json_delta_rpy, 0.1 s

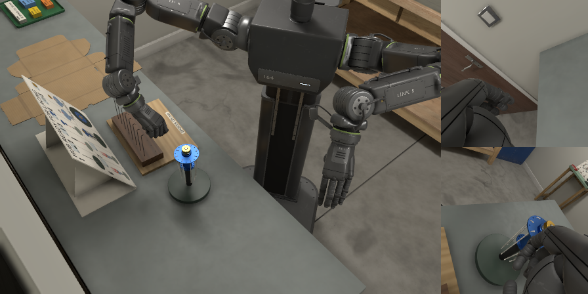R 375 -361 181, 0 -8 -100, 10 99 -8, 6, tips 14 26 90, 15 53 91, 6 37 62, -9 34 55, -18 33 50. L 546 158 347, 0 0 -100, -100 0 0, 81, tips 13 10 103, 18 -89 104, 3 -90 105, -11 -90 102, -24 -88 86. Base. Camera 1169 86 1155, -62 -18 -76, -29 96 0

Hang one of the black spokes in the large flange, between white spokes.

{"right": {"position": {"x": -1.6, "y": -10.9, "z": -2.5}, "rotation": {"roll": 0.7, "pitch": -0.6, "yaw": -9.4}}}
